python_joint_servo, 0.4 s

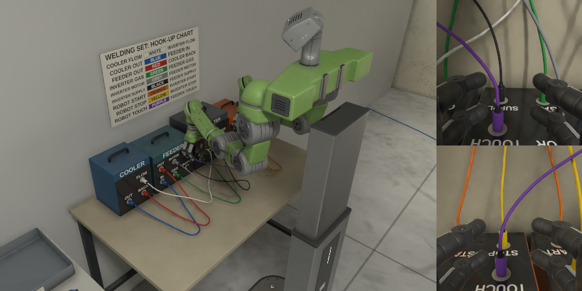R joints 18 15 49 39 134 129 25, 580 -358 173, 1 0 -100, -1 100 0, 44, tips 19 -30 147, 18 30 147, -18 30 146, -18 -30 146. L joints -19 13 55 33 44 -126 -26, 572 29 174, 1 0 -100, -1 100 0, 44, tips 19 30 146, 18 -30 146, -18 -30 146, -18 30 147. Torso joints 847. Base. Camera -582 1122 1227, 57 -62 -53, -74 -68 1
right.servo_j([0.311, 0.269, 0.859, 0.677, 2.342, 2.244, 0.442])
right.gripper.move(0.044)
right.move_thumb(0.019, -0.030, 0.147)
right.move_index(0.018, 0.030, 0.147)
right.move_middle(-0.018, 0.030, 0.146)
right.move_ring(-0.018, -0.030, 0.146)
left.servo_j([-0.328, 0.225, 0.966, 0.583, 0.776, -2.198, -0.452])
left.gripper.move(0.044)
left.move_thumb(0.019, 0.030, 0.146)
left.move_index(0.018, -0.030, 0.146)
left.move_middle(-0.018, -0.030, 0.146)
left.move_ring(-0.018, 0.030, 0.147)
torso.move(0.847)
base.move(0.000, 0.000, 0.000)

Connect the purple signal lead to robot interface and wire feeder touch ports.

right.servo_j([0.236, -0.193, 1.215, 0.903, 2.172, 2.481, 0.349])
right.move_thumb(0.019, -0.030, 0.146)
right.move_middle(-0.018, 0.031, 0.147)
right.move_ring(-0.018, -0.030, 0.147)
left.servo_j([-0.247, -0.255, 1.348, 0.786, 0.911, -2.399, -0.399])
left.move_index(0.018, -0.031, 0.146)
left.move_ring(-0.018, 0.031, 0.147)
